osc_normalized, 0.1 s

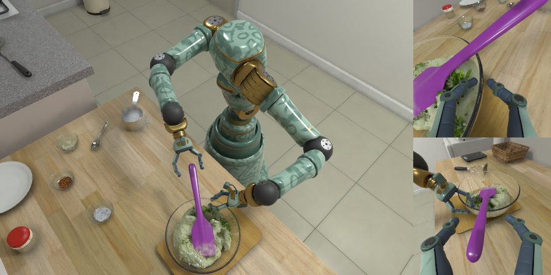R 368 330 169, 4 86 -50, 100 -6 -1, 59, tips 0 -35 97, 0 35 97. L 332 414 89, 71 -42 -57, -62 -75 -22, 11, tips 0 11 97, 0 -11 97. Camera 503 723 890, -25 -54 -80, -91 40 2

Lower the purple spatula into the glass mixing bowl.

[0.014, -0.064, 0.067, 0.000, 0.000, 0.000, -0.43, 0.000, 0.000, 0.000, 0.000, 0.000, 0.000, -0.012, -0.011, 0.061, 0.000, 0.000, 0.000, -0.19, 0.000, 0.013, 0.000, 0.000, -0.010, 0.003]
